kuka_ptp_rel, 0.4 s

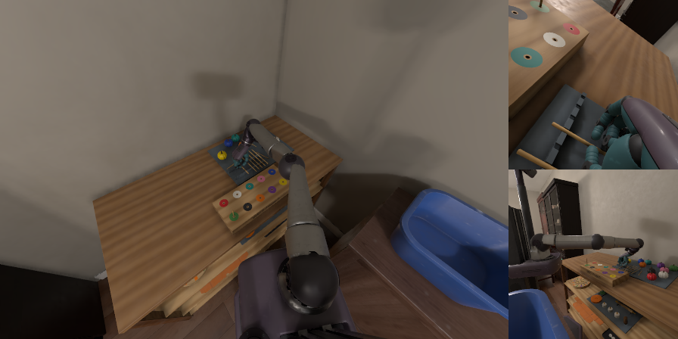R joints 9 93 78 25 -45 97 -102, 652 122 24, -9 -5 -99, -50 86 0, 1, tips 18 35 106, 18 59 108, 6 43 74, -10 40 66, -21 39 60. Torso joints 638. Base. Head -8 50. Camera 20 143 759, 63 -9 -77, -14 -99 0

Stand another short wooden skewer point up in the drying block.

PTP_REL {A1 -0.08, A2 0.48, A3 -0.29, A4 -0.17, A5 0.03, A6 -0.39, A7 -0.36}
GRIP(0.9)
